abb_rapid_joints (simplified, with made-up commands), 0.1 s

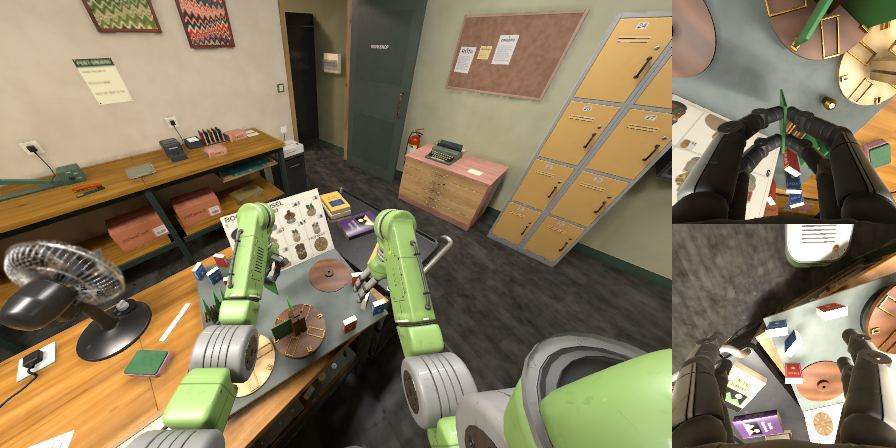R joints 7 -24 93 49 107 163 10, 469 -248 210, 0 0 -100, 0 100 0, 126, tips 18 -74 147, 18 74 147, -18 74 147, -18 -74 147. L joints -13 31 31 53 108 156 82, 612 92 185, -1 7 -100, -74 67 6, 0, tips 19 8 146, 18 -7 146, -18 -8 146, -18 7 146. Torso joints 847. Base. Head -14 40. Camera 117 -21 804, 74 -18 -64, -24 -97 0
T_ROB_R: MoveAbsJ [7.4,-23.8,92.8,48.7,107.0,162.6,9.7], v10, fine, tool0;
T_ROB_R: g_MoveTo 126.1;
T_ROB_R: Set_thumb [18.4,-73.8,146.7];
T_ROB_R: Set_index [18.4,73.6,146.7];
T_ROB_R: Set_middle [-18.4,73.6,146.7];
T_ROB_R: Set_ring [-18.4,-73.6,146.7];
T_ROB_L: MoveAbsJ [-13.1,31.3,30.8,52.5,108.3,156.4,81.9], v10, fine, tool0;
T_ROB_L: g_MoveTo 0.0;
T_ROB_L: Set_thumb [18.5,7.7,145.7];
T_ROB_L: Set_index [18.4,-7.0,146.1];
T_ROB_L: Set_middle [-18.4,-7.8,146.0];
T_ROB_L: Set_ring [-18.4,6.8,146.3];
Set_torso [847.2];
Set_base [0.0,0.0,0.0];
Set_head [-13.7,40.0];

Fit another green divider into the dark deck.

T_ROB_R: MoveAbsJ [7.3,-23.6,92.5,48.9,107.1,162.5,9.8], v20, fine, tool0;
T_ROB_L: MoveAbsJ [-16.1,25.5,39.3,51.6,111.4,158.9,101.9], v400, fine, tool0;
T_ROB_L: g_MoveTo 0.4;
T_ROB_L: Set_thumb [18.6,-1.4,141.2];
T_ROB_L: Set_index [18.4,8.5,138.4];
T_ROB_L: Set_middle [-18.4,7.5,138.4];
T_ROB_L: Set_ring [-18.4,-9.4,138.2];
